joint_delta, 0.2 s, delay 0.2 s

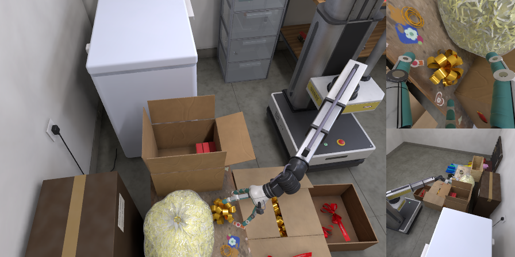R joints 45 166 163 -41 -55 117, 601 -736 93, 3 -79 -61, -86 -33 39, 142, tips 0 -82 147, 71 41 147, -71 41 147. Torso joints 184. Camera 1000 -946 1184, -61 6 -79, 13 99 -3

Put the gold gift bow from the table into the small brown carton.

R499499499492504505500 T483
